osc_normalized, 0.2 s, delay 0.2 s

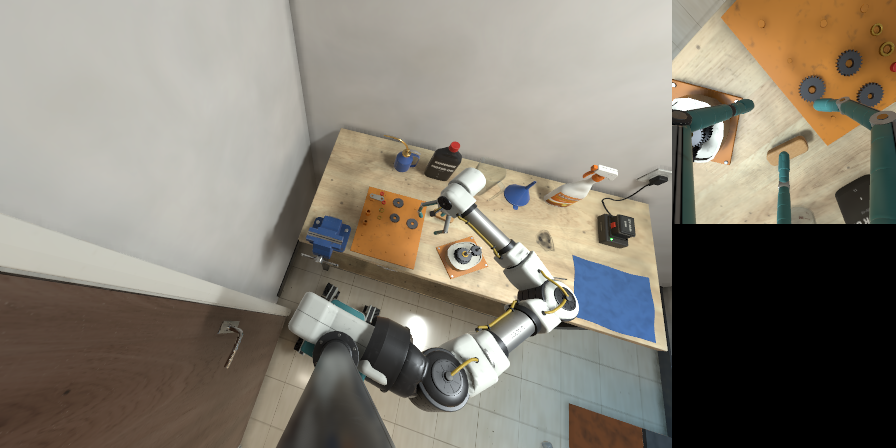R 550 -145 128, -1 0 -100, 86 51 -1, 85, tips 0 -49 199, 42 24 200, -42 24 199. Base. Camera 27 17 1096, 32 17 -93, 46 -89 -1

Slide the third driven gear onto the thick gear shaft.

[0.003, 0.065, -0.195, -0.003, 0.002, 0.043, 0.03, 0.000, 0.000, 0.000, 0.000, 0.000, 0.000, 0.000, 0.000, 0.000, 0.000, 0.000, 0.000]
